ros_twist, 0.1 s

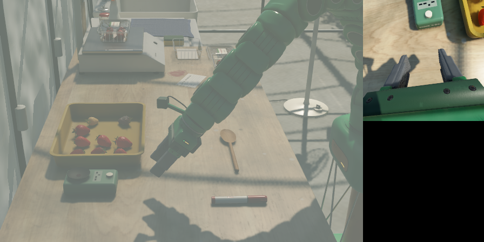R 754 378 87, 62 -1 -79, -1 -100 1, 56. Camera 756 1490 745, -5 -90 -44, -100 5 1

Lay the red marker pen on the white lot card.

twist: {linear: {x: -0.238, y: 0.038, z: 0.002}, angular: {x: -0.04, y: -0.05, z: 0.00}}
gripper: {position: 0.056}
